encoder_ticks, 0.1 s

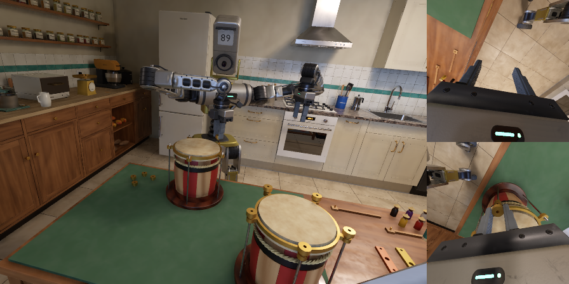R joints 110 36 -96 114 107 -89 -35, 371 -105 255, 0 0 -100, 93 37 0, 24. L joints 126 67 -99 115 114 -107 -48, 349 290 336, 0 0 -100, -99 15 0, 68. Torso joints 475. Base. Camera 1242 -377 572, -90 26 -36, 25 97 8
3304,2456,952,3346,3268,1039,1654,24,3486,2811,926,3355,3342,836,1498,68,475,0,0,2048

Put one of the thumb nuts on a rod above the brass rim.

3298,2457,948,3350,3260,1044,1656,0,3485,2810,926,3354,3342,836,1498,68,475,0,0,2048
